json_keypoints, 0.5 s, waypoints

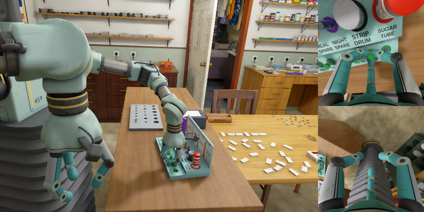R 391 -323 302, 1 0 -100, -95 -32 -1, 43, tips 0 -29 147, 26 15 147, -25 15 146. L 536 149 33, 5 0 -100, 61 -79 3, 9, tips 0 13 146, 11 -6 145, -10 -5 145. Base. Camera 579 -617 592, -14 92 -37, 98 17 4
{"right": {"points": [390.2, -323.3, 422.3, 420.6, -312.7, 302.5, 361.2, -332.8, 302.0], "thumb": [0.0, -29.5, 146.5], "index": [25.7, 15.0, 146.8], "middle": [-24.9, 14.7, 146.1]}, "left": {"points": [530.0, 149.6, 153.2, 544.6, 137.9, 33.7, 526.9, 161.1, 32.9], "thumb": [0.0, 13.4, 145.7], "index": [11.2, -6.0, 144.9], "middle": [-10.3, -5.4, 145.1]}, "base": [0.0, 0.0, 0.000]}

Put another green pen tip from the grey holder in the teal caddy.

{"right": {"points": [390.4, -323.4, 422.1, 420.9, -312.9, 302.3, 361.3, -333.1, 301.9], "thumb": [0.0, -29.2, 146.5], "index": [25.9, 15.2, 146.9], "middle": [-25.0, 14.9, 146.1]}, "left": {"points": [529.6, 149.1, 158.1, 546.5, 134.1, 38.8, 524.0, 163.9, 37.7], "thumb": [0.0, 17.2, 146.1], "index": [15.0, -8.3, 145.4], "middle": [-13.9, -7.6, 145.5]}, "base": [0.0, -0.1, 0.000]}
